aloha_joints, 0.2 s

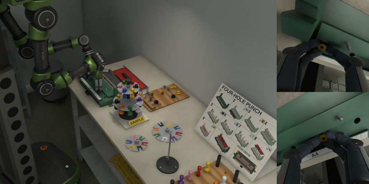R joints 12 -14 116 33 -89 117, 389 -233 850, -8 -5 -100, -56 -82 8, 9, tips 0 -14 145, 12 16 147, -12 10 145. L joints -33 13 86 34 -85 128, 435 -86 850, -17 8 -98, 1 -100 -8, 8, tips 0 14 145, 12 -15 147, -12 -8 145. Torso joints 675. Base. Camera -719 -1515 2038, 62 53 -58, 66 -75 2
[-0.577, 0.230, 1.496, 0.587, -1.487, 2.242, 0.07, 0.000, 0.014, 0.145, 0.012, -0.015, 0.147, -0.012, -0.008, 0.145, 0.206, -0.237, 2.018, 0.576, -1.547, 2.037, 0.07, 0.000, -0.014, 0.145, 0.012, 0.016, 0.147, -0.012, 0.010, 0.145, 0.675, 0.000, 0.000, 0.000]

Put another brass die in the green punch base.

[-0.577, 0.230, 1.492, 0.586, -1.485, 2.241, 0.13, 0.000, 0.019, 0.145, 0.012, -0.019, 0.147, -0.012, -0.013, 0.145, 0.209, -0.236, 2.018, 0.577, -1.549, 2.035, 0.13, 0.000, -0.018, 0.145, 0.012, 0.020, 0.146, -0.012, 0.015, 0.145, 0.675, 0.000, 0.000, 0.000]
